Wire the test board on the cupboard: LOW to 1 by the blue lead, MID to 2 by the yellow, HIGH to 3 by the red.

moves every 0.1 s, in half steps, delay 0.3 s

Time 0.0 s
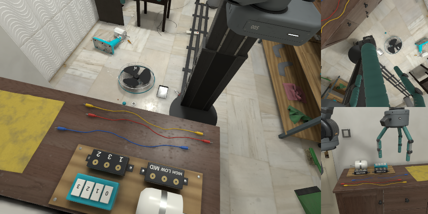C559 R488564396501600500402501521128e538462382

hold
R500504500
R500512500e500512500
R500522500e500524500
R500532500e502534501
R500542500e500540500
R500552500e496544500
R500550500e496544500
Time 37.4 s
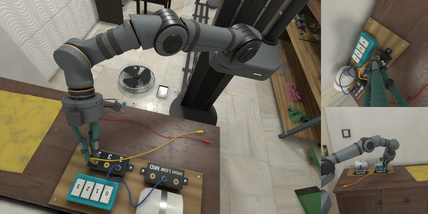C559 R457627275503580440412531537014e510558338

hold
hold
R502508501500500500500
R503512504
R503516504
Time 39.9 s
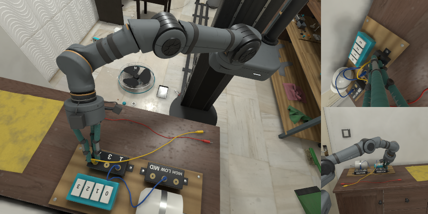C559 R457631275504580440412531537014e509560338

R500500500500500500514
hold
hold
hold
hold
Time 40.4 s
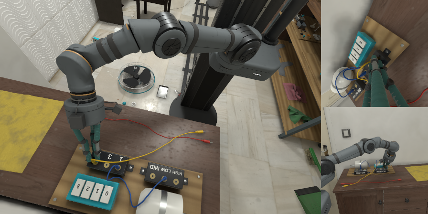C559 R457631275503580440412531537018e509560337

R500502500
R502496505
R503484515
R509470527
R519456541507504499500
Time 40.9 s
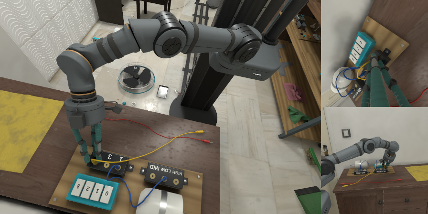C559 R457631275503580440412531537028e509560338

R532452548516512499500
R547452544528522498500
R559456539538530497500
R564462533541536494500
R567468527539538490500
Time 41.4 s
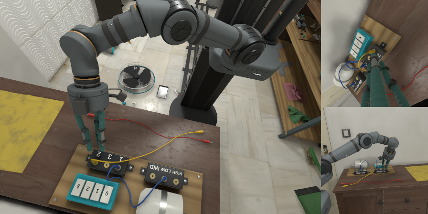C559 R461622284501583444414529542028e516548340

R570474525537538490500
R574478522538538488500
R579482516538538483500
R582488515535538480500
R582494515533538479500
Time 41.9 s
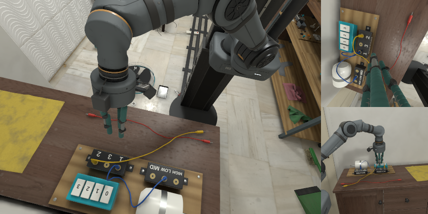C559 R478612293493597475434514574028e537532333

R583498513531538478500
R584504511531538475500
R582512511528538472500
R580518510524538470500
R577522508523536469500
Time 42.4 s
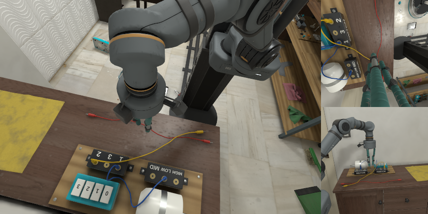C559 R500609297507600507465496594028e545529324

R576528505521536468500
R572534505519538467500
R567538505515538465500
R562544507512536463500e468554502
R555550506510536463500e461558507
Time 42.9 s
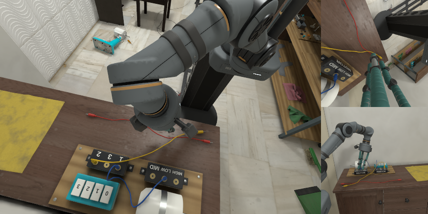C559 R522614299538590521496479598028e540535318

R549554505508534466500e463560510
R540560505507528470500e465558511
R534560504503518477500e476556508
R521552502500508487500
R513540500
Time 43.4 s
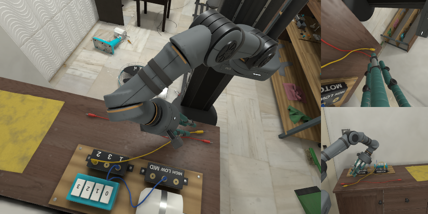C559 R538626301571569513519464591028e531549319

R507526499
R504514502
hold
hold
hold
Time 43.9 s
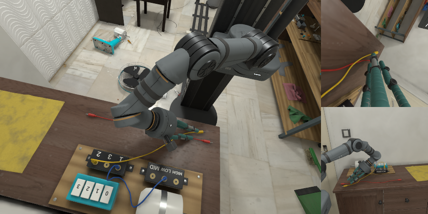C559 R544639301580560507522460589028e527560319

hold
R513500505500500500495
R529502510500498500500
R537508512
R537512512500498500500
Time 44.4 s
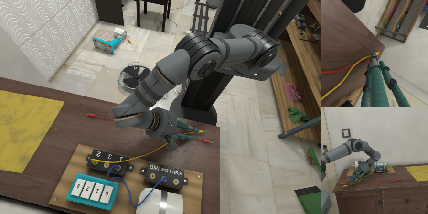C559 R544640302579560507522460589028e528560320

R527512509500498500500
R515512505
R506514501
R502512501
R500512500
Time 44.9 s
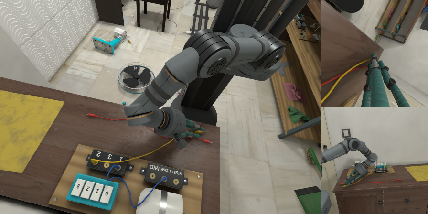C559 R553642305579560508521460589023e533558320

hold
hold
R501512498500498500490
R501512498499498502490
R501512498499500502490
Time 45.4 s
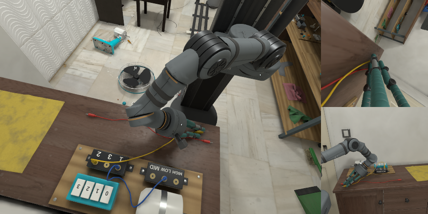C559 R553643305580560508521460589023e533559319

R501510498499500502491
R502508496499500502492
R502508496499500502493
R502508496500500500493
hold
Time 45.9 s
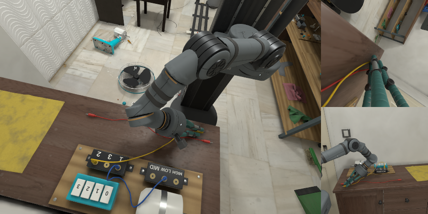C559 R553643305580560509521460589015e533559319

R502498496499498502500
R500480496497498505500
R495460493498496513500
R488446492497492523500
R481442484496484534500
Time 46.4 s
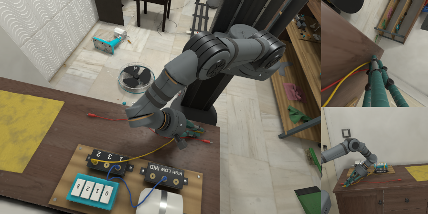C559 R553643305579560509520460589014e534557319

R473444477492476541500
R465448471491470545500
R458452467489468544500
R451458464485470542500
R447466459481470542500
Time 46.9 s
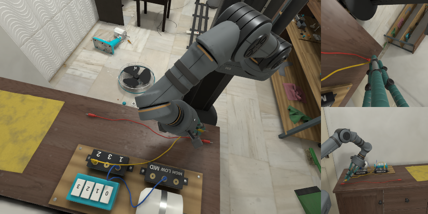C559 R548628300556581514517471594014e551538318

R443472457479470541500
R442476455477470540500
R440482454476470539500e548484516
R439486453471470539500e544492520
R440492451467468537500
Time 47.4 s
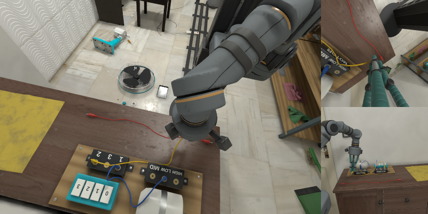C559 R535619291520597511499489599014e564529319

R443498453467468535500
R445504454466470532500
R448510456462470530500
R457514460464472527500
R464516468468476524500
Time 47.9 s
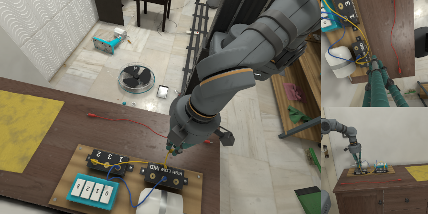C559 R519616278486598485470511595014e574527324

R472520472473480518500
R478522473482488513500
R486520479491494509500
R495512488497496505500
R500504496500498504500
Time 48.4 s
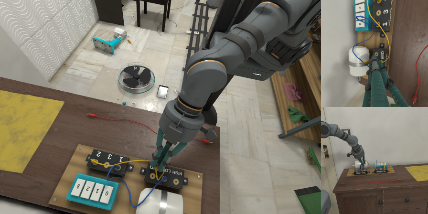C559 R508620266473582450443528577014e573534331

hold
hold
hold
R504510502
R507516504
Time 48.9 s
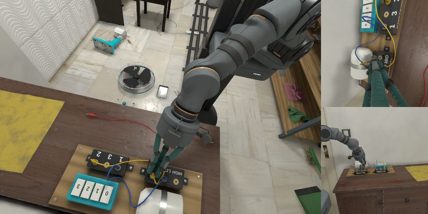C559 R507622264470580447440527575014e574536331

R509518505
R509518505
R502514501
R496510498
R494508495
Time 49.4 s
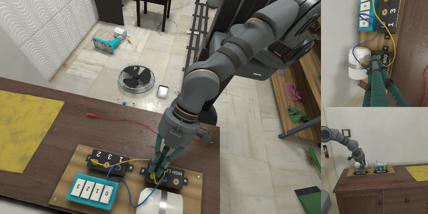C559 R508625265470580447440527575014e574538331

R494508495
R495506497
R496506498
R498508499
R498510499
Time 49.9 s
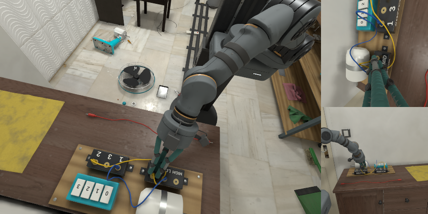C559 R507628264470580448440527575014e573539330

hold
hold
R502512501
R503518504
R504520505
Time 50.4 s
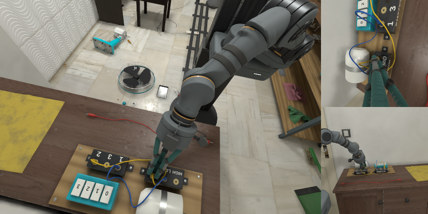C559 R507628264470579447440527575014e572541330

R503520504
R504524502
R504528502
R505532503
R504536505505500496500
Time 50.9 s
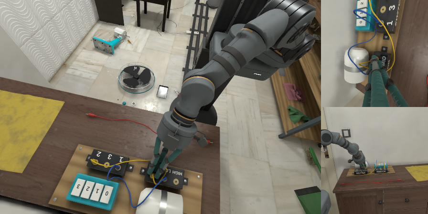C559 R507630264469579446440528575014e573542331

R503532504
R504534502
R504534502
R504532502
R502522501
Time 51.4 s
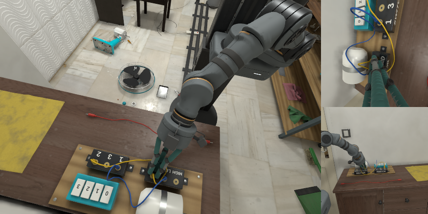C559 R507631264469578446440528575014e573544331

R499512497
R499504497
R497498496
R497496496
hold
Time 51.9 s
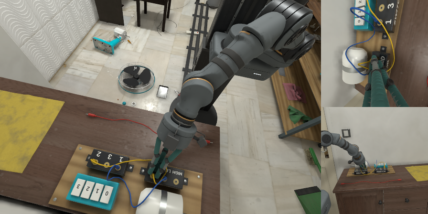C559 R507631264470579447440528575014e572542330

hold
R500500500500500500500
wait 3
R500500500500500500515
hold
hold
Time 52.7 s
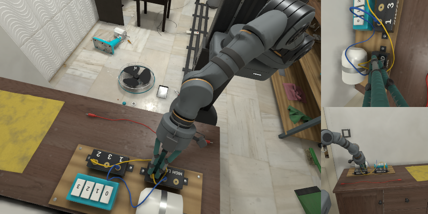C559 R507631264471580448440527575014e572542330

hold
hold
hold
R501498503
R507484513
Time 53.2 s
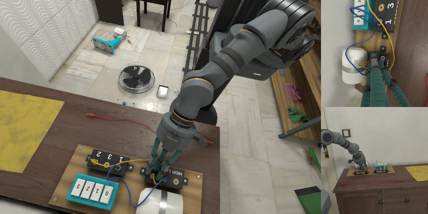C559 R507631264471580448440527575028e572542330

R513468527
R524456541506504496500
R533452546514512489500
R538454544525522481500
R539456542532530476500
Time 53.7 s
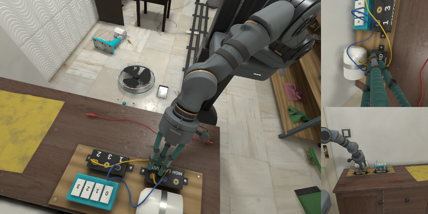C559 R510625270471581449441527576029e576535334

R535462541536534473500
R535468538534536473500
R535472536531538471500
R537478533530538468500
R537486528526536466500
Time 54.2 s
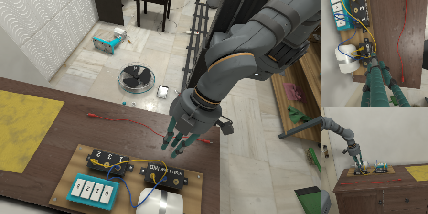C559 R521614281480596480468513594029e579521329

R536492523523536464500
R536498523521536464500
R536506521520536461500
R536512518516536461500
R534518517513536462500
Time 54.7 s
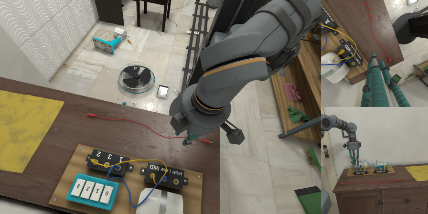C559 R530609288505600504500496600029e572522323

R532526516509536460500
R531532514508536459500
R528538512504536457500
R529544510501536458500
R524552510499536459500e440560521
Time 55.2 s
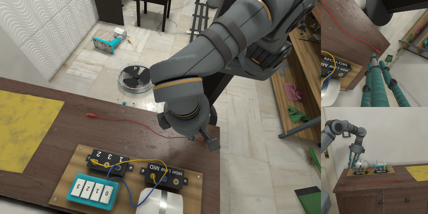C559 R539614293542590508529478593029e555529320

R522558509497532462500
R521562504496526469500
R517562502497520476500
R513554502497510485500
R511542501
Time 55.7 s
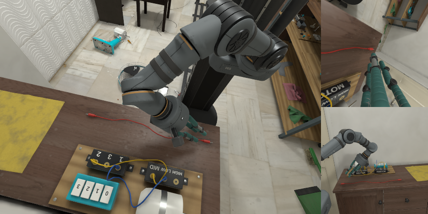C559 R546628295573567490545463581029e538544324

R506528501
R503516499
hold
hold
hold
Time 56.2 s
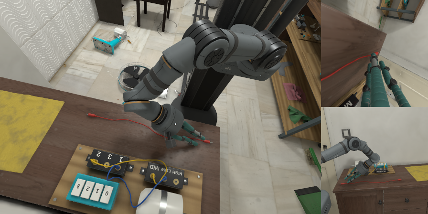C559 R549639295579560484547460579029e532556325

hold
R515500501500500500495
R530500502
R540504500500498500500
R538510499
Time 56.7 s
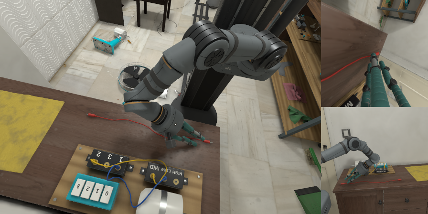C559 R549640295578560484547460579029e532556325

R527512500
R516512499
R507512499
R502512501
R500510500
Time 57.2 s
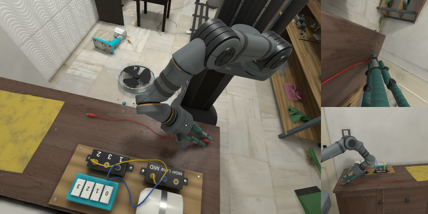C559 R558642295578560484546460579024e537554324

hold
hold
R500510500501498503490
R500510500501498503490
R500510500501498503490
R500508500499500502490
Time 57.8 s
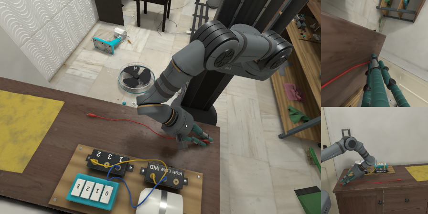C559 R559643295579559484546460579024e537555324

R501506498499500502492
R501506498500500500492
R501506498500500500493
hold
R501496498501498503500
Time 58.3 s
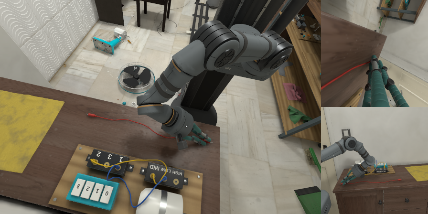C559 R559643296579560484546460579014e537556324

R499480497500498504500
R496460494501496512500
R493446492504490522500
R491444487506480532500
R485448481503472538500
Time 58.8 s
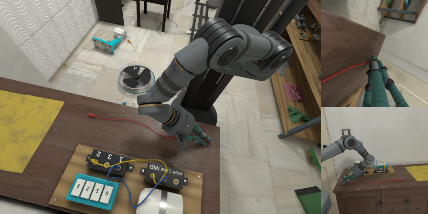C559 R559640295577562485547461579014e538553324

R481452477502466539500
R477458475500464540500
R474464471497464541500e568472481
R471466469495466540500
R468470470491466540500
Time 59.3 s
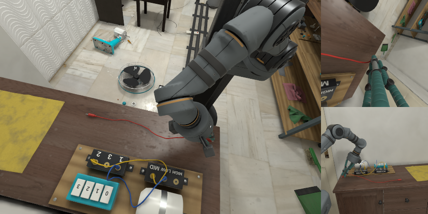C559 R554625290550586504536475590014e559534318

R464476468488464541500
R464480466485466537500
R465484464483466538500
R462488465481464537500
R465492464477464536500
